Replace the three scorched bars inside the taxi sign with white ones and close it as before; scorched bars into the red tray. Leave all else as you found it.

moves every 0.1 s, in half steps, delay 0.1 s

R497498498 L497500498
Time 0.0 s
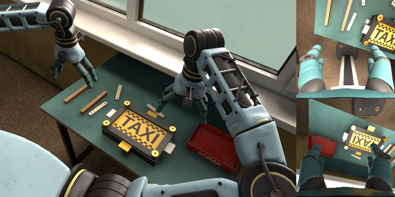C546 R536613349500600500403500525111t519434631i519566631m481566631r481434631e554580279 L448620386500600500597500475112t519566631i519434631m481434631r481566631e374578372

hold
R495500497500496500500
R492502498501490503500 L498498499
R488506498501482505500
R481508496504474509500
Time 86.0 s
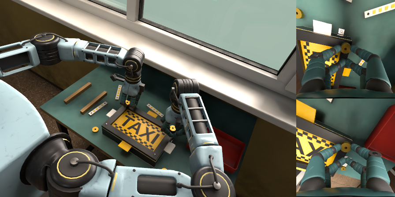C546 R540662365500600500600500498018t519483630i519518631m481505626r481495626e540610289 L498662399500600500525500597019t519517630i519482631m481494627r481505627e422608407

R519498506500356500500 L494498522501354498500t500485495i500524489m500512494r500488494
R516498512500356500500t500518492i500471485m500487492r500513492 L488498521500354500500r500489494
R513498517500354500500 L485498519500354500500
R509498517500362500500r500513493 L482498515500364500500t500486495i500522490m500510495r500490495
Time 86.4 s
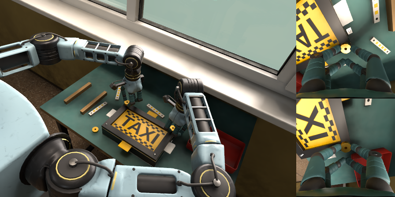C546 R543662366500600500565500576019t519483630i519518631m481505626r481495626e540610290 L497662403500600501441500581019t519518630i519482631m481494627r481505627e421608407

R504498514500402500500m500486492 L486498508501404498500t500487495i500521491m500509496r500491496
Rr500514492 L491498504t500488496i500519492m500507497r500493497
Ri501470484
Lt500491497i500515494m500504498r500496498
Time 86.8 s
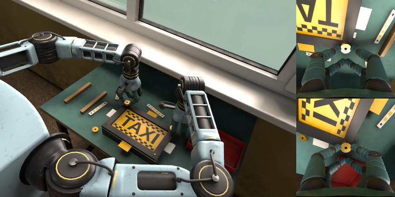C546 R544662369500600500517500599019t519483630i519518631m481505626r481495626e540610292 L496662404500600501408500540019t519518631i519482631m481494627r481506627e419609409

L498498499498500499500t500494499i500509497m500498501r500502501
R498494499 L497496501t500496499i500507498m500496501r500504501
R498480499500502500500 L497482501
R497466501500510500500 L495468501500506500500
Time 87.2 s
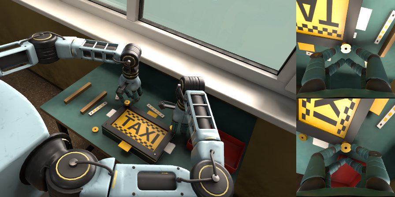C546 R544661369500600500517500599018t519483630i519518631m481505626r481495626e540610292 L496661404500600500408500539021t519519631i519482631m481491628r481508628e419609409

R495466504500542500500 L485466510500526500500t500494498i500508497m500500501r500499500
R493474508500576500500 L473476524500552500500i500509497m500501500
R493486512501606498500 L458488541500584500500t500493498i500510496m500502499r500498499
R494494515501622498500e500494516 L450496552502610501500t500492498i500512496m500504499r500497499
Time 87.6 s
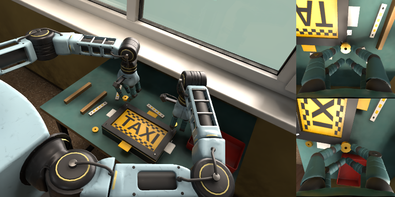C546 R544656369500600500545500589018t519483630i519518631m481505626r481495626e540609293 L493657407501600500418500557021t519518631i519482631m481490629r481508628e417607411

R492498514501630498500 L441498559502626501500t500491497i500514495m500505498r500496498
R492498514500632500500 L440500560501632503500t500490497i500515495m500505498r500495498
R492498514500634500500 L439500559501634503500i500516494
R492500514501634498500 L440500560499634502500m500504498r500495498
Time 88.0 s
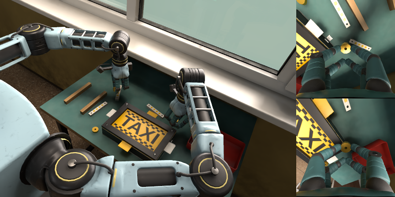C546 R543656372500600500595500532018t519483630i519518631m481505626r481495626e540608296 L483656417501600501479500598020t519518631i519482631m481493628r481506627e408606417

R492500514501634498500 L439500562500634500500t500491497i500515494r500496498
R491500516501632498500 L439500562500634500500t500492497i500514495m500503499r500498499
R491500516501632498500 L438500561502634501500i500513495m500502499
R494500515501632498500 L439502559502630501500t500493498i500512496r500499500
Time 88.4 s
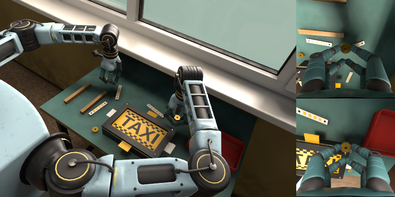C546 R542656375500600500588500453018t519483630i519518631m481505626r481495626e540609298 L473657428501600500557500582020t519518631i519482631m481493628r481506627e397606422

R494498515501632498500 L447512553502616501500t500492497i500514495r500498499
R495498518501632498500e497498521 L456526544502598501500t500491497i500515494m500504498r500496498
R495500520501632498500e497494521 L471554527502564501500
R500500525501632498500e495500529 L485578514
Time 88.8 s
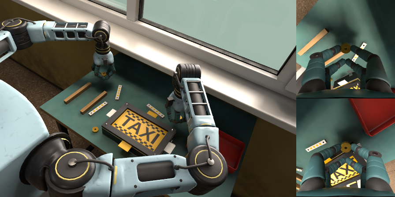C546 R542657378500600500527500404018t519483630i519518631m481505626r481495626e540610301 L465660437500600500596499529020t519518631i519482631m481493628r481506627e389607424

R506500533501628498500e493502537 L494590503500510500500t500490497i500516494m500505498r500495498
R515500543502616501500 L497582501
R523512548500580500500 L499562497
R526526547 L498540499
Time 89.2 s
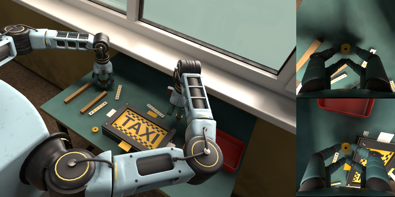C546 R543657384500600500455500411018t519483630i519518631m481505626r481495626e539609307 L464675438500600500598500521020t519518631i519482631m481493628r481506627e388613424

R518554533501512498500
R509578517 Lt500494498i500510496m500499500r500501500
R502588504 L498500496t500497499i500506498m500495502r500505502
R499582497
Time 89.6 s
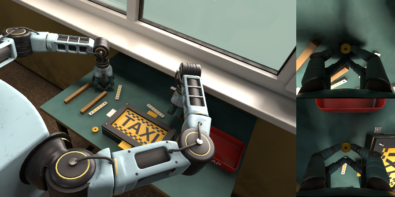C546 R547667390500600499445499416018t519483630i519518631m481505626r481495626e536612314 L464678438500600500598500521020t519518631i519482631m481492628r481507628e388615424

R499562497 Lt500495499i500508498m500498501r500502501
R498538499 L498500499t500494498i500510497m500502499r500498499
R498518499 Lt500491497i500514495m500506497r500494497
Lt500490497i500515495m500508497r500492497
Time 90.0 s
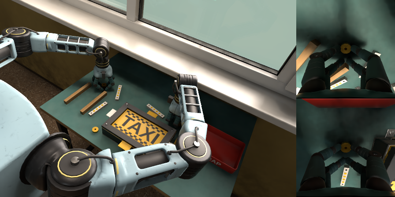C546 R547678390500600500446500416018t519483630i519518631m481505626r481495626e536617314 L464678438500600500598499521020t519518631i519482631m481491629r481509628e388615424

Lt500492498i500513496m500503499r500497499
Lt500494498i500511496m500499500r500501500
R498498499500502500500 Li500510497
Li500509497m500499500r500501500
Li500510497
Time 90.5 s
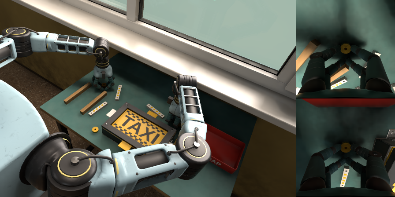C546 R547678390500600500446500416018t519483630i519518631m481505626r481495626e536617314 L464678438500600500598500521020t519518631i519482631m481492628r481507628e388615424

Rt500513495i501477489m500490494r500510494 Lt500495499i500508498m500501500r500499500
Rt500505498i500492497m500496498r500504498 Lt500498500i500503499m500501500r500499500
Rt500499500i500501500m500501500r500499500 Lt500501500i500499500m500499500r500501500
Rt500497500i500503500m500503500r500497500 Lt500503500i500497500m500496500r500504500
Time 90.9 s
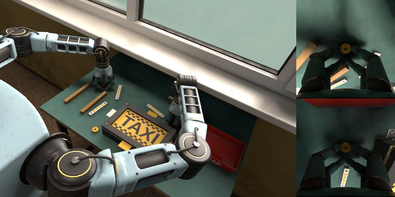C546 R547678390500600500445500416020t519482630i519519631m481506626r481494626e536617314 L464678438500600500598500521021t519519631i519481631m481492628r481507628e388615424

Rt500495500i500504500m500505500r500495500 Lt500505500i500495500m500494500r500506500
Rt500490500i500509500m500515503r500485503 Lt500511500i500490500m500485502r500515502
Rt500492501i500507500m500516504r500484504 Lt500507500i500493500m500485503r500515503
Ri500504500m500514504r500486504 Lt500503500i500496500m500488502r500513502
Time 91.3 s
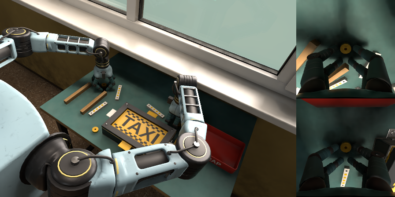C546 R547678390500600500445500416035t519475630i519526631m481515628r481485628e536617314 L464678438500600500598500521037t519527631i519474631m481482629r481517629e388615424

Rm500509502r500491502 Lm500493501
Lm500496501r500505501
R498496499m500503501r500497501 L498494499
R498472499 L498468499
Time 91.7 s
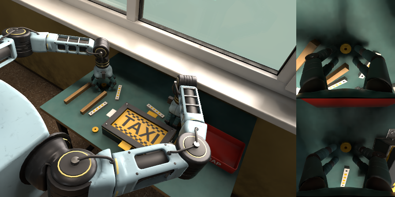C546 R547678390500600500445500416040t519472631i519528631m481526631r481474631e536617314 L464678438500600500598500521040t519528631i519472631m481473631r481527631e388615424

R497444498 L498438499m500499500
R497414498m500501500 L499412495500498500500
R497402494 L497402485500494500500
R496414479 L499420458498478499500
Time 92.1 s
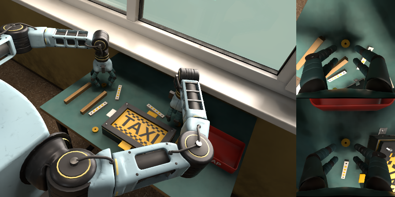C546 R547668390500600500445501416040t519472631i519528631m481528631r481472631e536614314 L464668438501600501598499521040t519528631i519472631m481472631r481528631e388612424

R493436459 L500448427497462498500
R488464429 L502474395495446497500
R482484402 L502490375495438497500
R481496383 L502496368492434498500
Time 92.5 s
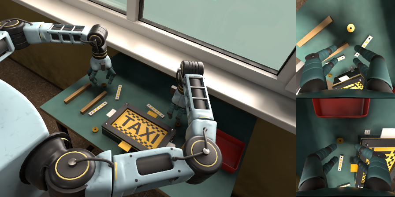C546 R545658382501600501445501416040t519472631i519528631m481528631r481472631e539610308 L464659425503600500590498544040t519528631i519472631m481472631r481528631e386608425

R478498377 L502502370492434498500
R478500377 L502518395492446498500
R478500384 L501536422494460499500
R483500405 L500550456496478500500
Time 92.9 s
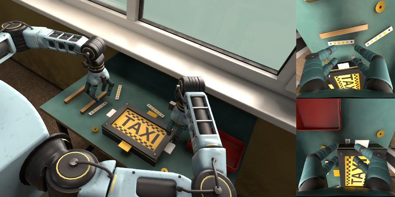C546 R542657361501600501445502416040t519472631i519528631m481528631r481472631e540610287 L465660404505600498568498573040t519528631i519472631m481472631r481528631e388609425

R486498432 L498550478
R490500460 L499538495
R493500480 L498522499
R496500491
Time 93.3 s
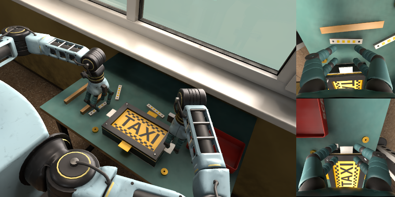C546 R540657350501600501445501416040t519472631i519528631m481528631r481472631e538608274 L465668400505600497563500577040t519528631i519472631m481472631r481528631e389614424

hold
hold
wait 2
Lt500512500i500488500m500488500r500512500
Lt500524500i500476500m500476500r500524500
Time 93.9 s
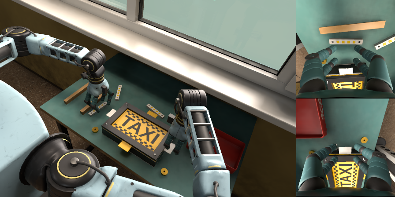C546 R540657349500600500445500416040t519472631i519528631m481528631r481472631e538608273 L465668400505600497563500577040t519528631i519472631m481472631r481528631e389614424

Lt500532500i500467500m500467500r500533500
hold
hold
Lt500504499
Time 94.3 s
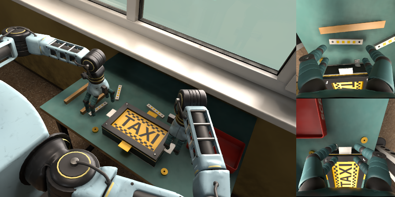C546 R540657349500600500445500416040t519472631i519528631m481528631r481472631e538608273 L465668400505600497563500577100t519559632i519443632m481443632r481557632e389614424

hold
hold
L497508501
L496522500500498500500
L496534500
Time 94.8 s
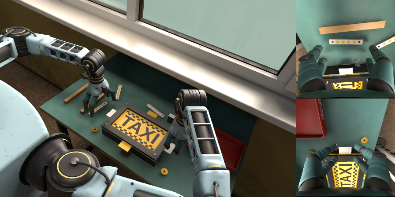C546 R540657349500600500445500416040t519472631i519528631m481528631r481472631e538608273 L465669400505600497563500577109t519563631i519437631m481437631r481563631e389614424

L497538501
L497536501
L496534500
L497524501
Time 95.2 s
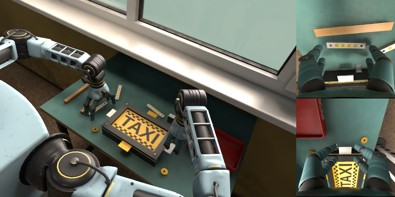C546 R540657349500600500445500416040t519472631i519528631m481528631r481472631e538608273 L465675400504600497563500578109t519563631i519437631m481437631r481563631e389617423

L498512499
L498504499
hold
hold
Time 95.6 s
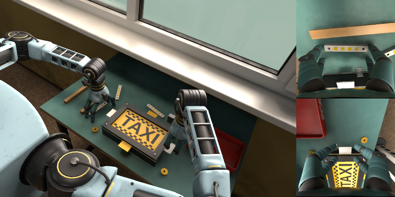C546 R540657349500600500445500416040t519472631i519528631m481528631r481472631e538608273 L465678400505600497563500578109t519563631i519437631m481437631r481563631e389618423

Lt500494500i500505500m500505500r500495500
hold
Lt500494500
Lt500499500
Lt500490501i500514502m500514502r500486502
